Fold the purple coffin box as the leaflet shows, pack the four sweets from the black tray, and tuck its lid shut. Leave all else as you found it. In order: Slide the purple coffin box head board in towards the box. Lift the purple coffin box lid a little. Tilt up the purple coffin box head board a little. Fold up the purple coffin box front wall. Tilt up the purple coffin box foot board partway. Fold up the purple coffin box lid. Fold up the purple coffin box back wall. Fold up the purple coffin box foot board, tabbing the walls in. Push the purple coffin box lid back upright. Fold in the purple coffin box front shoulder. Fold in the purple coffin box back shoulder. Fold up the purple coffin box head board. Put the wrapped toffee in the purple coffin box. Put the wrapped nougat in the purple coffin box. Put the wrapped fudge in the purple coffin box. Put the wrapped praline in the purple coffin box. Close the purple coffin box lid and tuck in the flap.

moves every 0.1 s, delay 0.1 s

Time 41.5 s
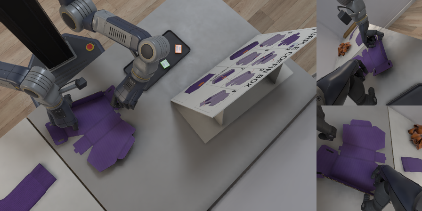C575 R427727307491592539523540411029t516517607i516578608m506543574r490540566l479539560e352691332 L478718314505599490573503568028t516483607i516423608m506457574r490460566l478461559e439687376

Rt499500500 L541501493496487493500e507495492
Ri499514503 L534501494496489494500
L527501495497492495500
L518500496498495496500
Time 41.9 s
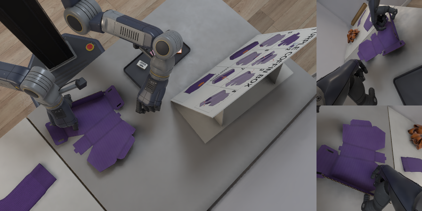C575 R427727307491592539523540411029t516516607i516578608m506543574r490540566l479539560e352691332 L497719312517598487559501581029t516484607i516423608m506457574r490460566l478461559e443685373

L510500498499497497500
hold
Rt500500499
hold
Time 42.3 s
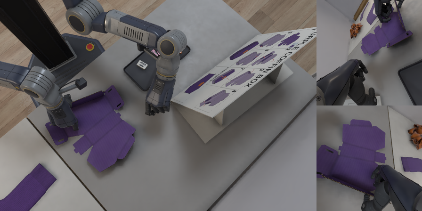C575 R427727307491592539523540411029t516516607i516578608m506543574r490540566l479539560e352691332 L503719311522597486554500584029t516484607i516423608m506457574r490460566l478461559e444684372

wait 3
L500501499
Ri499513503
hold
hold
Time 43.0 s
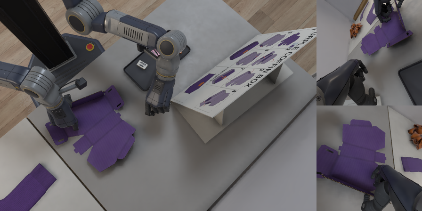C575 R427727307491592539523540411029t516516607i516578608m506543574r490540566l479539560e352691332 L503719310522597486554500584029t516484607i516423608m506457574r490460566l478461559e444684372

Lt501500500i500498500
Rt501501499 Lt514493504i500486505m500500510r500500503
Lt538474503i502462506m498484537r499499522l501502508
Lt550454493i512444495m498438550r495468551l494486536
Lt540440478i514449484m499396521r489416543l480446543
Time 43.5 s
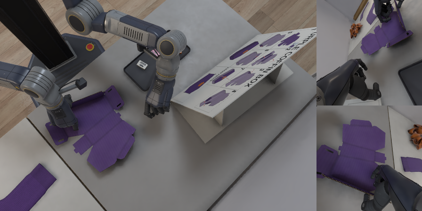C575 R427727307491592539523540411028t516517606i516577608m506543574r490540566l479539560e352691332 L503719310522597486554500584031t541471612i516398615m505452599r490461579l479463564e444684372

Lt519452476i515469480m501402486r488399509l473421519
Rt500499500 Lt502471483i509487486m502448477r492424481l476429488
Ri499513504 Lt496487493m501482483r497466477l490465481
Lt496495499m501494493r499488488l497488488
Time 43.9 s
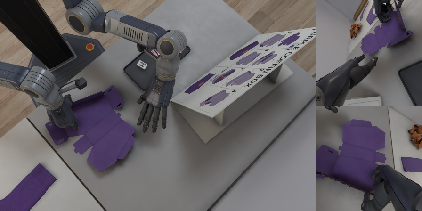C575 R427727307491592539523540411029t517517607i516577608m506543574r490540566l479539560e352691332 L503719310522597486554500584049t571416588i533357597m505348603r478359602l452384590e444684372

Rt499499500 Lt498497499l499495494
Rt499500500 L500501499t499499499
L500504499l500498498
L499509500500499500500
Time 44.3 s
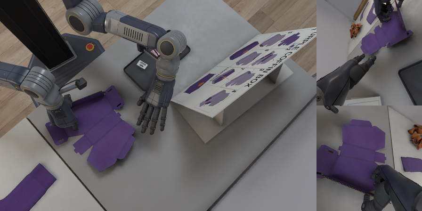C575 R427727307491592539523540411030t516516607i516577608m506543574r490540566l479539560e352691332 L503720310522597486554500584048t569412587i534356596m506343598r477352594l450376582e444684372

L499515500
L499521499
L499524499
L497523498
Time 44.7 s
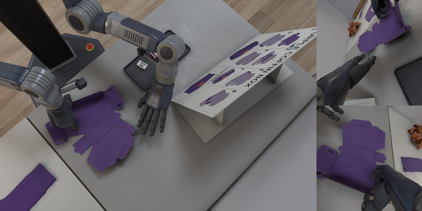C575 R427727307491592539523540411030t516516607i516577608m506543574r490540566l479539560e352691332 L503726310522597486554500584048t569412587i534356596m506343597r477352593l451376582e443685373

L494514495
Rt500501499 L491506492499500501500
L490504492497501504500
Ri499513503 L490506494494504508500
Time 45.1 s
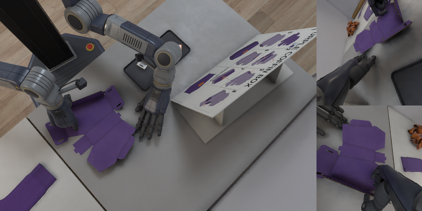C575 R427727307491592539523540411029t516516607i516577608m506543574r490540566l479539560e352691332 L500732307520597485554502584047t569412586i534356596m506343597r477352593l451376582e442685374

L490508495489507514500
L490507497486509516500t500501501i501497495
L490503497485511511500i501496494
L489501498487512505500
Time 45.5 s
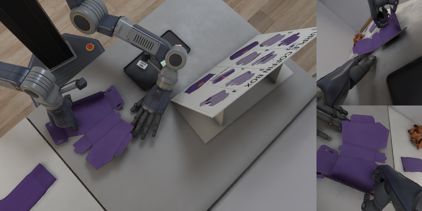C575 R427727307491592539523540411029t516517607i516577608m506543574r490540566l479539560e352691332 L494735305498594467560527575048t569412586i533356596m506343597r477352593l451376582e447684373

L488500501492512502500i502495493
Rt501500500 L488499503498512500500i502496493
L489499505503512499500
L489500507505512499500
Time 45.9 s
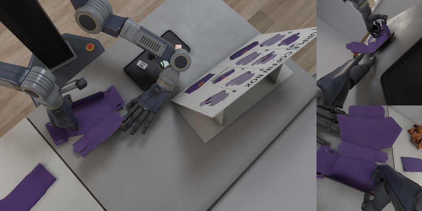C575 R427727307491592539523540411029t516517607i516577608m506543574r490540566l479539560e352691332 L489735305489591460572535560050t569413587i533353592m506343597r477352593l451376582e451682372

L488500506501511500500i503498496
L487500505496510501500i504498495
L488501506495506502500i504498495
L490501506496503502500i504498494
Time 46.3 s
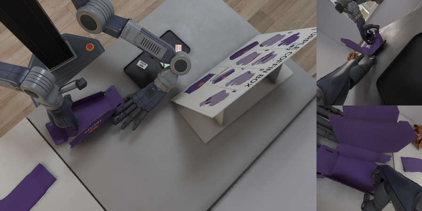C575 R427727307491592539523540411029t516517607i516577608m506543574r490540566l479539560e352691332 L484735308482591461580536548049t569413587i533354593m506343597r477352593l451376582e453681372

L494500503i504498493
Rt500500499i499512503 L498500501499501500500i504497492
hold
Rt499500500 Li503499497
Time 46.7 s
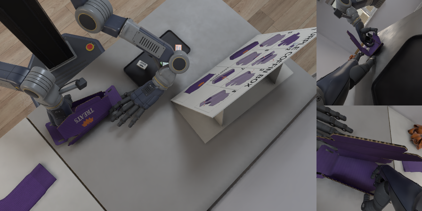C575 R427727307491592539523540411029t516517607i516577608m506543574r490540566l479539560e352691332 L482735309480589459580539546050t569413587i535353589m506343597r477352593l451376582e451682373

Li502499498
Li502500500
hold
Li501500502
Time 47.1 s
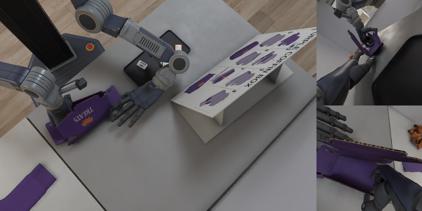C575 R427727307491592539523540411029t516516607i516577608m506543574r490540566l479539560e352691332 L482735309480589459580539546050t569413587i536352588m506343597r477352593l451376582e451682373

L499499500501500499500i501501503
L497496499504500498500i501502504
L496493498507500496500
L495491498510499495500i500501502e488502496
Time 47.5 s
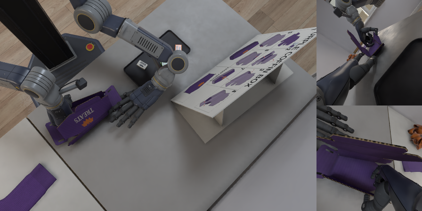C575 R427727307491592539523540411029t516516607i516577608m506543574r490540566l479539560e352691332 L482734309482591463581535548050t569413587i535354592m506343597r477352593l451376582e450683373

Rt500500499 L493490497511499495500
L491491496511499495500t500499500
L491493496509499496500
L491496496506498497500i501499499
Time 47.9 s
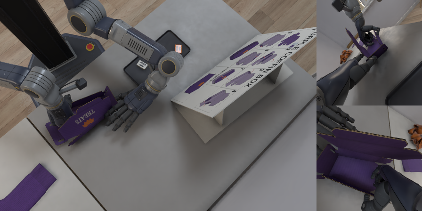C575 R427727307491592539523540411029t516516607i516577608m506543574r490540566l479539560e352691332 L479730308490597478582521554049t569413587i534355594m506343597r477352593l451376582e446683371

L492498497504498498500t500500499
L494498497502499499500t497498499i501499499
Rt501500499 L495499497501499499500t498498499
Rt501500500 L497499497t499499499
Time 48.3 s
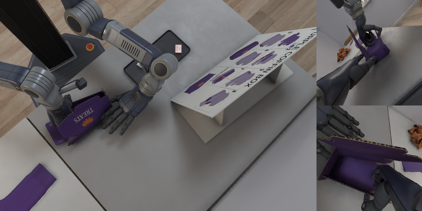C575 R427727307491592539523540411029t516516607i516577608m506543574r490540566l479539560e352691332 L476729307493598483581516557050t569413587i535354593m506343597r477352593l451376582e443684371

L497499498501500500500i499500500
L497500498t498498498i499500500
L497500498t498497498
hold
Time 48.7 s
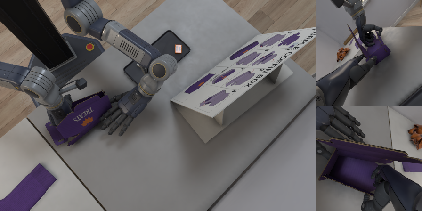C575 R427727307491592539523540411029t516516607i516577608m506543574r490540566l479539560e352691332 L476729307493599484581515557051t570415588i534355595m506343597r477352593l451376582e443684371

hold
Lt497496497
Lt496495497
L501500500
L504500502
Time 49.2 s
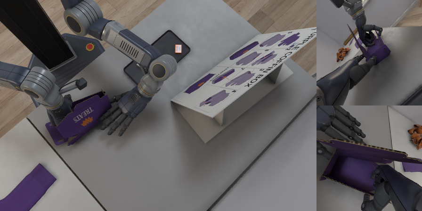C575 R427727307491592539523540411029t516516607i516577608m506543574r490540566l479539560e352691332 L475729307493598484581515557050t570414587i534355595m506343597r477352593l451376582e443684371

Rt500501500 L509498507501497500500t496495497
L515495513502495502500
L516490521506489506500t501501501
L513482529510482510500t502503502
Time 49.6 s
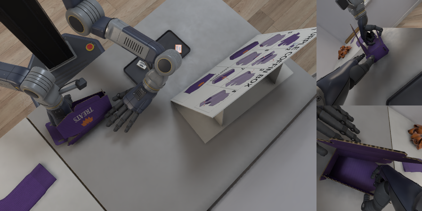C575 R427727307491592539523540411029t516517607i516577608m506543574r490540566l479539560e352691332 L480727311491599486577516562045t566409584i534355595m506343597r477352593l451376582e444684371

L509478534512478512500
L508477535513476513500
L505478532513475514500t501501501
Rt499500499 L499480528512475516500
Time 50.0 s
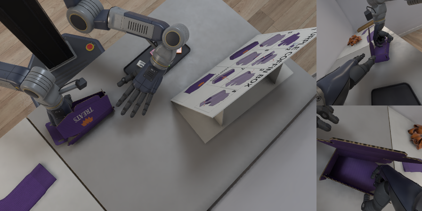C575 R427727307491592539523540411029t516517607i516577608m506543574r490540566l479539560e352691332 L484717327475597498548514587048t568412586i534355595m506343597r477352593l451376582e444685374

Ri499511504 L491482522511474518500
L483485516510472520500
Rt500500499 L476487510508471521500
L470489506507470522500
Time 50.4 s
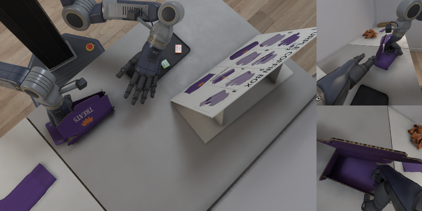C575 R427727307491592539523540411029t516517607i516577608m506543574r490540566l479539560e352691332 L478709336449586496504507600048t569412587i534355595m506343597r477352593l451376582e439688378

L469491505507471522500
L470492505507473522500
L473492504506475519500
L477492503505478516500
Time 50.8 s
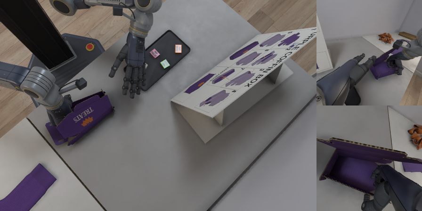C575 R427727307491592539523539411029t516517607i516577608m506543574r490540566l479539560e353691332 L464705337430568477462491592048t569412587i534355595m506343597r477352593l451376582e425693396

L482494502503483513500e500493567
Ri499511503 L488497501501489509500e501492544
L493498500501494505500e500494522
Le500498508
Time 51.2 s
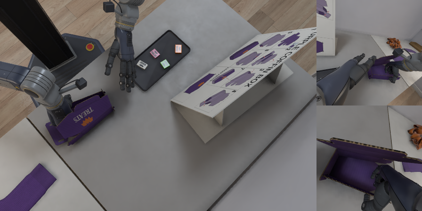C575 R427727307491592538523539411029t516517607i516578608m506543574r490540566l479539560e353691332 L457702338426557464445480581048t569412587i534355595m506343597r477352593l451376582e423692424

L499501499500500501500
hold
hold
Rt500499500 Lt501502501i499500500m500500501
Lt506521514i496508510m499507508r501502503
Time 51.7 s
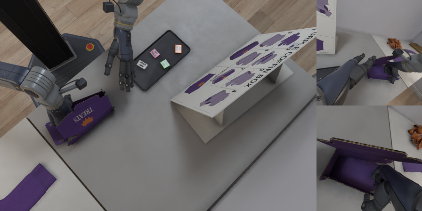C575 R427727307491592538523539411029t516517607i516577608m506543574r490540566l479539560e353691332 L456702338426556463444479581048t569412587i534355595m506343597r477352593l451376582e423691426

Lt495554531i491521520m499522519r504511512l504503505
Lt463583537i489530524m498537524r507519518l510508512
Lt446579523i491529518m499538518r508530522l514516518
Lt455551507i495519510m499525509r506524515l515516515
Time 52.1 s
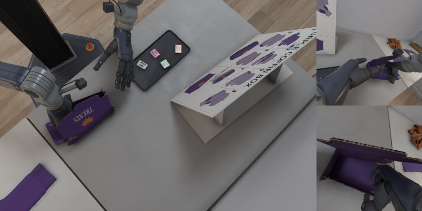C575 R427727307491592539523540411029t516516607i516577608m506543574r490540566l479539560e353691332 L456702338426556463445479581075t565460616i526375614m505364617r481362605l455379587e423691425

Ri499510503 Lt473524497m500515502r504517508l512510509
Lm500508500r502512504l507505504
Lt494504499
L498500498m500501500
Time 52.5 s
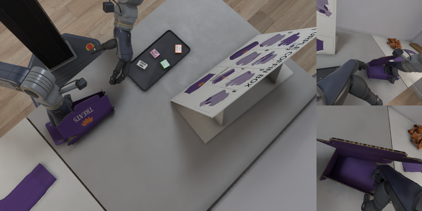C575 R427727307491592539523540411029t516516607i516577608m506543574r490540566l479539560e353691332 L456702338426556463445479581096t518511623i521394624m504393625r487388620l470395601e423691425

Rt500500499 L495500496
L489501493
Rt500501499 L482502489
L481502484
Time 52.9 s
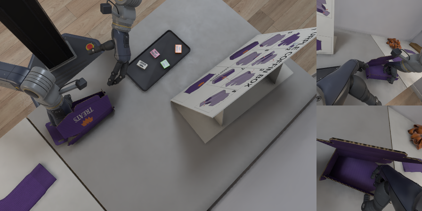C575 R427727307491592539523540411029t516516607i516577608m506543574r490540566l479539560e353691332 L454702337426556463445479581096t515512623i521394624m504393625r488393621l472397603e423691427

L485501480
L494501478
L505501476
L511501476
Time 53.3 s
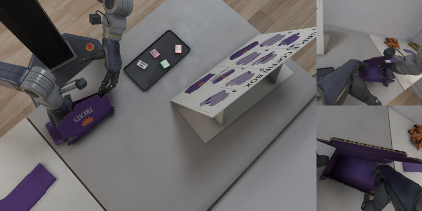C575 R427727307491592539523539411029t516517607i516577608m506543574r490540566l479539560e353691332 L448703328426556464445479581096t515512623i521394624m504394625r488393621l472397603e424691426

L512500478
Rt500499500 L510500482
L507500488
L504500495
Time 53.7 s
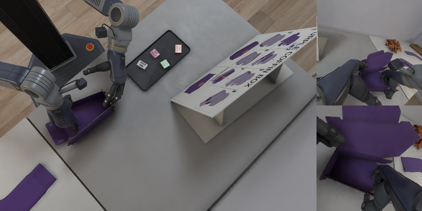C575 R427727307491592538523539411029t516517607i516577608m506543574r490540566l479539560e353691332 L452703319426556464445479581096t515512623i521394624m504395625r488393621l472397603e424694411

L501500502m500498500
L500501510m500497500
L501501518
L506502520
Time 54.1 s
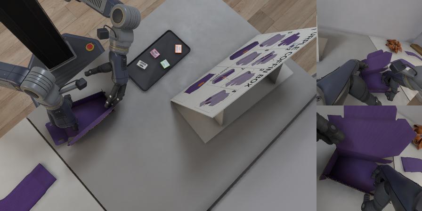C575 R427727307491592539523540411029t516516607i516577608m506543574r490540566l479539560e353691332 L453703320426556463445479581096t515512623i521394624m504394626r488393621l472397603e424694411

L515504517
Rt500501499 L518504512m500501500
L513503508
L507502504
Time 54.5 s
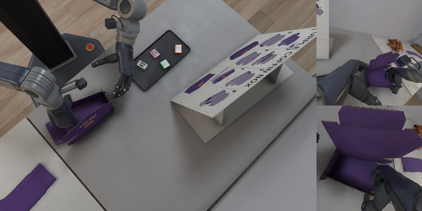C575 R427727307491592539523540411029t516516607i516577608m506543574r490540566l479539560e353691332 L459704327426556463444479580096t515512623i521394624m504393625r488393621l472397603e423694412

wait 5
Rt500499500
hold
hold
L500500500
hold
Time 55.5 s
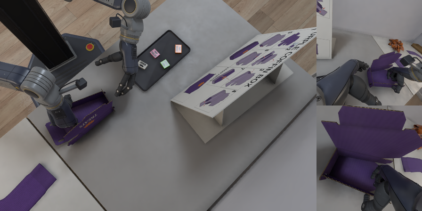C575 R427727307491592539523540411029t516516607i516577608m506543574r490540566l479539560e353691332 L460704328426556463445479581096t515512623i521394624m504394625r488393621l472397603e423694410

hold
Ri499509504
hold
Rt500501499i500509503
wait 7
Ri499510503
hold
hold
Rt500499500
Ri499509503
hold
hold
hold
Rt500501500
hold
hold
hold
R497506503t499497502i499513505 L501502498498501500500
R497502504 L503505495496501499500
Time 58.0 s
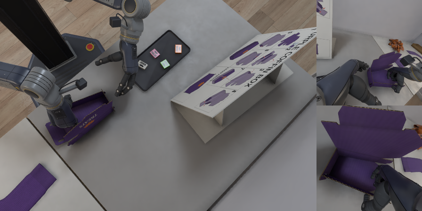C575 R427727307491592539523540411029t516516607i516577608m506543574r490540566l479539560e353691332 L461704328426556463445479581096t515512623i521394624m504394625r488393621l472397603e423694410

R496495505t499497502i498513505 L507510491494502499500
R496488507i498512503 L509514488491504499500
R495479509i498507501 L509517485488506498500
R494473512501499500500i500495499 L505519484488506497500
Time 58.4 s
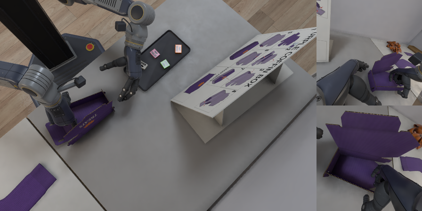C575 R426724309490591540522541412038t515513609i514589613m506543574r490540566l479539560e353691332 L464709324425553461448488584096t515512623i521394624m504394625r488393621l472397603e423694405

R492473511499495499500t500501499i501490497 L493517485492503498500
R489477508498491497500i501490497 L481514486
R485484504496483494500 L478510488499500500500
R482491499495476491500 L481507489
